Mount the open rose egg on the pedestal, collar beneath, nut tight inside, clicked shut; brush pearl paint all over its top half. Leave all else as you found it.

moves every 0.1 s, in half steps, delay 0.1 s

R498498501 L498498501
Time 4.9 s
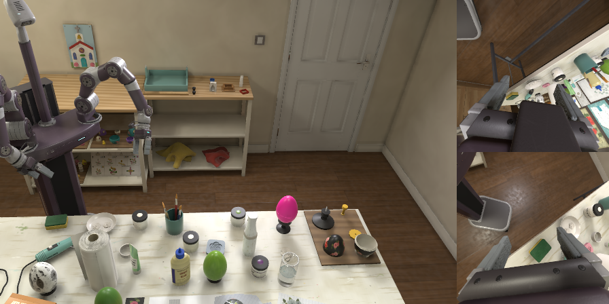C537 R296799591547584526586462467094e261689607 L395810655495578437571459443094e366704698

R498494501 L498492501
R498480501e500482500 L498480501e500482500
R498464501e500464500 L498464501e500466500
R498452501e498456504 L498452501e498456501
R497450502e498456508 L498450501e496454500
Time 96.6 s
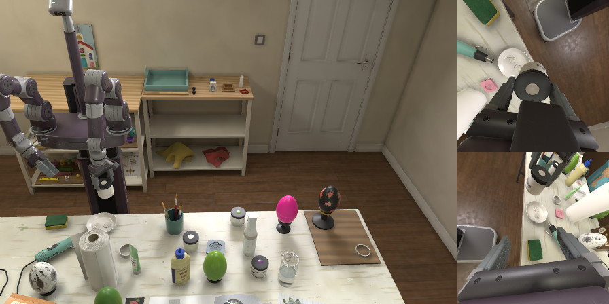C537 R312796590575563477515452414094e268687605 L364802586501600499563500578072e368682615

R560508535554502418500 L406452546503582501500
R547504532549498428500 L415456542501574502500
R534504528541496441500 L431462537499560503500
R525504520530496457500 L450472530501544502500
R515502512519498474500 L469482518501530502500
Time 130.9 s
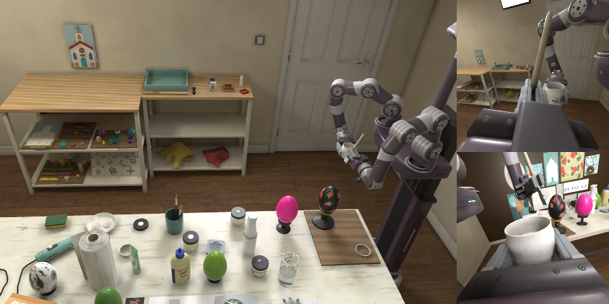C537 R680803662490502401400500510073e668735728 L669777634476491597593526526010e699716584

L486548393489488519500
L489548393487486520500
L489546398485484517500
L492542406484484515500
L495532429487486513500
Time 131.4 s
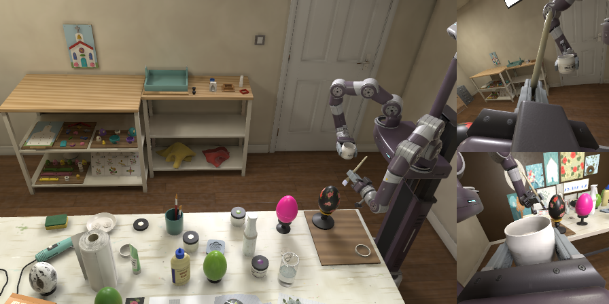C537 R680803662490502401400500510073e668735728 L664791605466496594584544532010e702728566

Re497500499 L496520457491490508500e516522485
L500510481
hold
L503498501
hold
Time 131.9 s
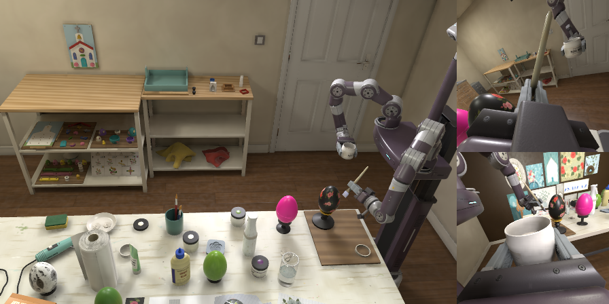C537 R680803661490502401400500510073e668735728 L663796594460500592578552534010e705732561

hold
hold
hold
L502498503
hold
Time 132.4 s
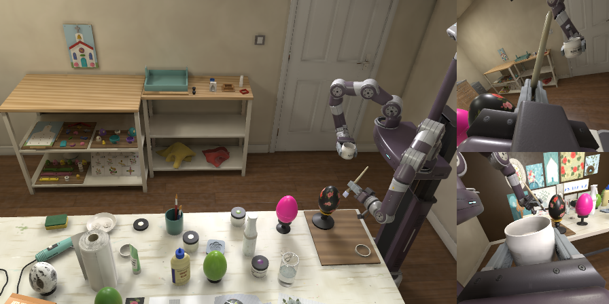C537 R680803661490502401400500510073e668735728 L663796594460500592578552534010e705732561

hold
hold
L484496494501500502500
L464494488
L464494488
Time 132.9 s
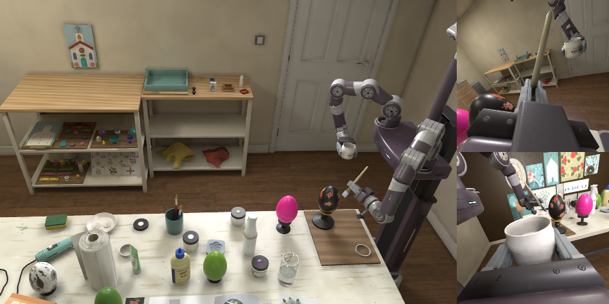C537 R680803662490502401400500510073e668735728 L662795594460500592578552534010e704733561

L475494490
L487490494
L493484497502498496500
L490472495505498490500
L484460494508500483500
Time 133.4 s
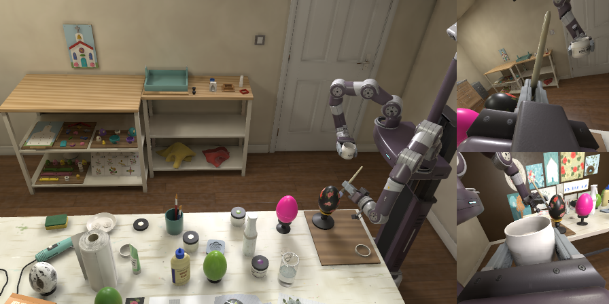C537 R680803662490502400400500510073e668735728 L655793591460500592579550535010e702733561

L475452490512500474500
L468450487516500466500
L461454484519500459500
L460462483521498455500
L458470482521498455500
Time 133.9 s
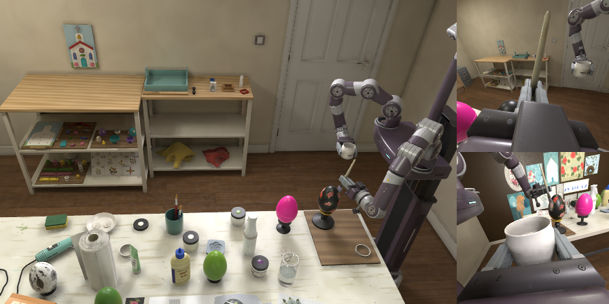C537 R680803662490502401400500510073e668735728 L647782588461500592590520539010e699725561

L458478482522498453500
L458482482524498452500
L458488482522498453500
L461494484520498454500
L471496488519498459500
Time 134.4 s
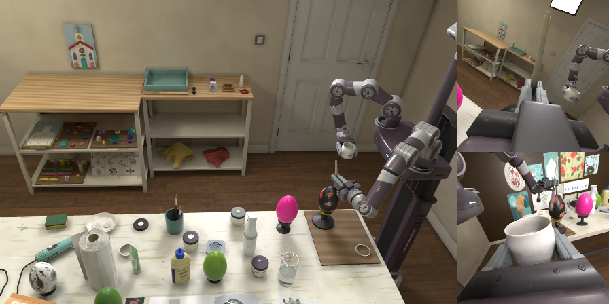C537 R680803662490502401400500510073e668735728 L635777583460499592587469538010e693726560

L483488492516498466500
L487480494511498476500
L475470487506496487500
L458470479502494496500
L435508465499492503500
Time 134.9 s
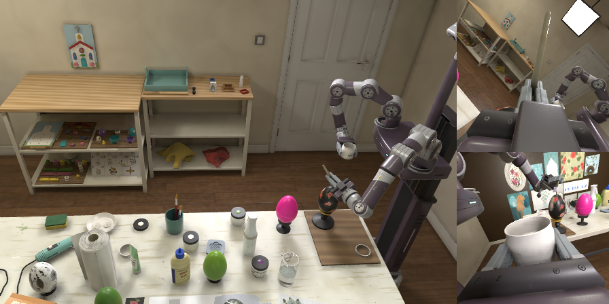C537 R680803661490502401400500510073e668735728 L627773580458499591574442534010e691726559

L424556456497490507500
L445586462497488507500
L471596473497486507500
L497580488497488507500
L513554501497492507500
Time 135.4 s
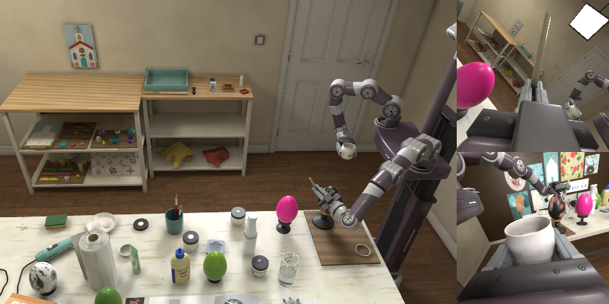C537 R679803661490502401400500510073e668735728 L612788570451499587573446540010e685749556

L513526506
L507508503
hold
hold
L506498506
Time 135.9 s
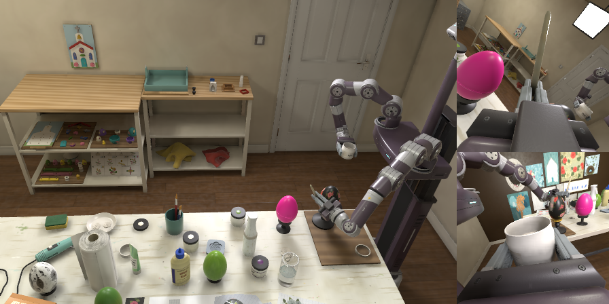C537 R680803662490502401400500510073e668735728 L614795570448499586573448544010e686754555

L513498509
L518498510
L522496512498500501500
L516490511497500502500
L513484509496502505500
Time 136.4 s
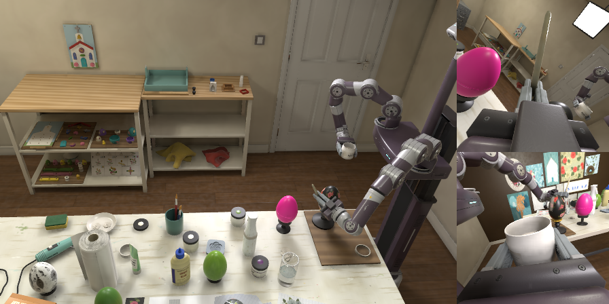C537 R680803661490502400400500510073e668735728 L617795572448499585573449544010e687750556

L515470509494502509500
L520458513489502516500
L528452518486502526500
L535450521481502533500
L539454525477502538500
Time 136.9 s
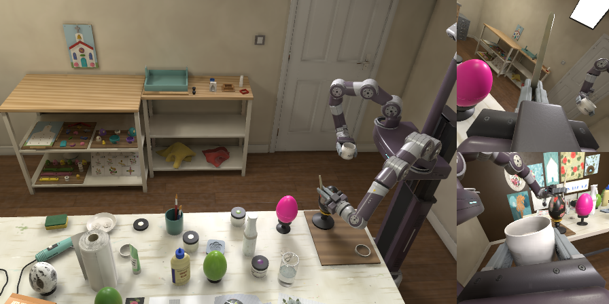C537 R680803661490502400400500510073e668735728 L620787575448500585580464548010e689739557

Re497500499 L542462525474502541500e526456519
L543470527475502542500
L543476527473504543500
L546484528471504544500
L545490526472502546500
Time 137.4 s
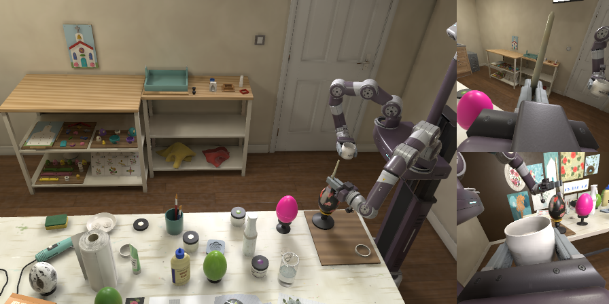C537 R680803661490502400400500510073e668735728 L631778581448500586585510551010e696726562

L539494525475502542500
L532494520477502538500
L523490514480502532500
L518482510486500523500
L526470519493494512500
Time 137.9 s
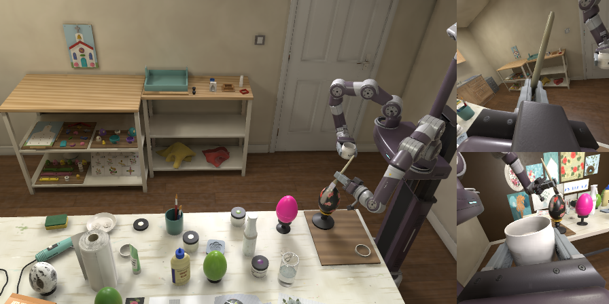C537 R680803662490502400400500510073e668735728 L640776587449500586573553543010e702721565

L541470531498490504500
R504498502 L559508548502488499500
L565554558502486496500
L545584547504484495500
L519596530506486494500
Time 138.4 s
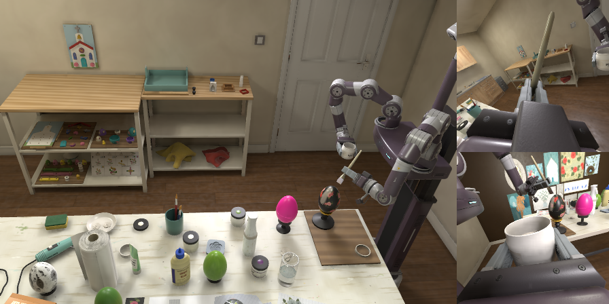C537 R680803662490502400400500510073e668735728 L653777597440500580566557549010e709715571

L499582513505488492500
Re498500501 L490556499503490493500e481540489
L493526497501494497500
hold
hold
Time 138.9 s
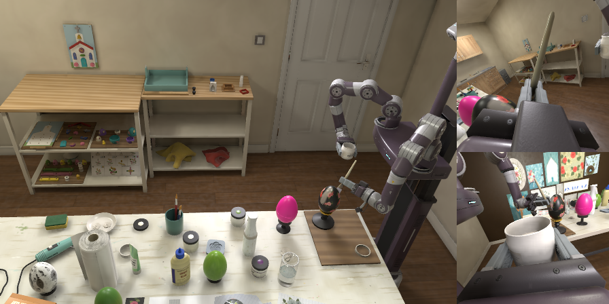C537 R679803661490502401400500510073e667735729 L653795600433500574563552558010e705729568

L503498501
hold
L497498495498498501500
L495496492
L491494487
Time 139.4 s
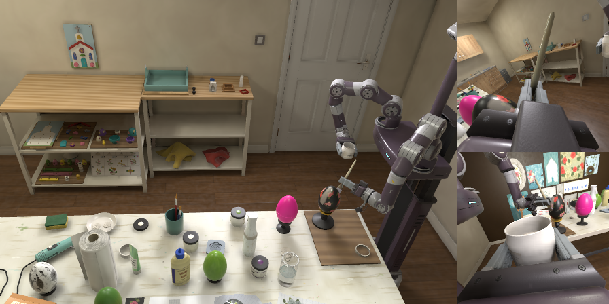C537 R680803662490502401400500510073e667735729 L653795600432500573563552558010e705728569

L489494486
L491490489502500499500
L493484493505498497500
L492472491509498492500
L489460486515500486500
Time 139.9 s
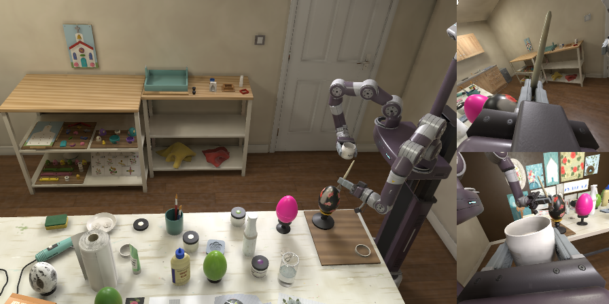C537 R680803662490502401400500510073e667735729 L650793597432500573563550559010e705727568

L483452480522500479500
L475450476526500474500
L472456471530500469500
L471462469534500464500
L467470467536498463500
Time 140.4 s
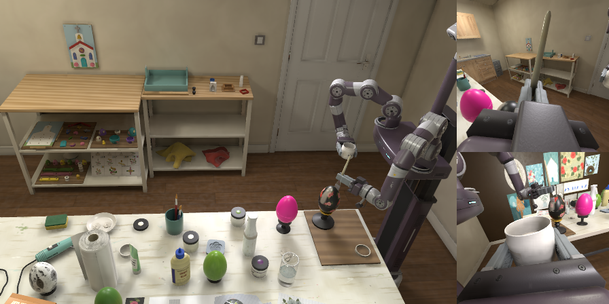C537 R680803662490502401400500510073e667736729 L644782592432500573572521566010e704719567

L467478467537498462500
L467482467537498462500
L468488468536498463500
L472496471534500464500
L477500475533500467500
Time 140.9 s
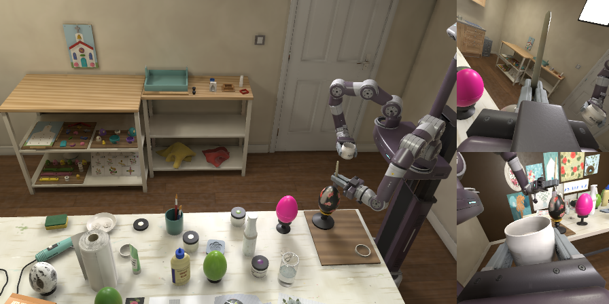C537 R680803662490502401400500510073e667735729 L634777582432500573570470565010e700717564

L478502476528498470500
L480506480523498473500
L486504485520500480500
L491500489515498486500
L494484494508498490500
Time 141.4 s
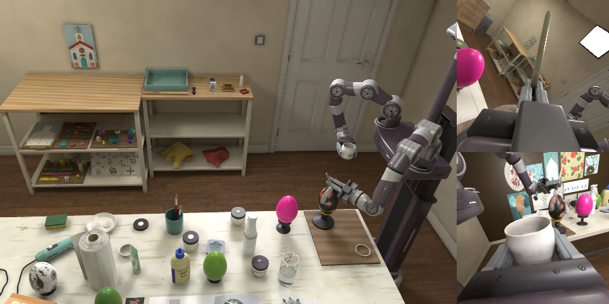C537 R680803662490502401400500510073e668735729 L628778576432500573557437553010e696721560

L498468497506500494500
L502476499
L503490501
hold
hold
